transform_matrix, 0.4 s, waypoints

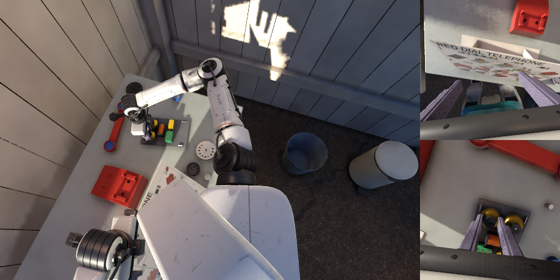R 397 -473 45, 1 0 -100, 5 -100 0, 33. L 302 -33 318, 0 0 -100, 0 -100 0, 128. Base. Camera 103 -60 1058, 2 -36 -93, -100 -3 -1
right matrix: 0.999 0.050 0.011 0.397 0.050 -0.999 0.001 -0.473 0.011 0.000 -1.000 0.045; gripper: 0.033
left matrix: 1.000 0.000 0.000 0.302 0.000 -1.000 -0.001 -0.033 0.000 0.001 -1.000 0.318; gripper: 0.128
base: 0.000 0.000 0.000

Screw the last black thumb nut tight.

right matrix: 0.995 0.097 0.004 0.397 0.097 -0.995 -0.004 -0.474 0.004 0.005 -1.000 0.045; gripper: 0.018
left matrix: 1.000 0.001 -0.001 0.302 0.001 -1.000 -0.001 -0.033 -0.001 0.001 -1.000 0.318
